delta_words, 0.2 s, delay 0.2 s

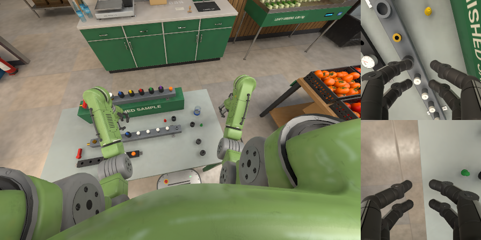R 297 664 403, 1 100 -1, -99 1 -13, 26, tips 18 -21 146, 18 21 147, -18 21 146, -18 -21 146. L -349 654 324, 1 100 0, 23 0 97, 28, tips 18 22 147, 18 -22 146, -18 -22 146, -18 21 146. Base. Head -10 62. Camera 1632, 0 88 47, 100 0 0

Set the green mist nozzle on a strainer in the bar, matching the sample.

R left 91 down 25 near 3 cw 25 close 1i500500500m500500500r500500500 L left 89 near 35 ccw 12t500500500i500499500m500499500r500500500 B500500500 E500500
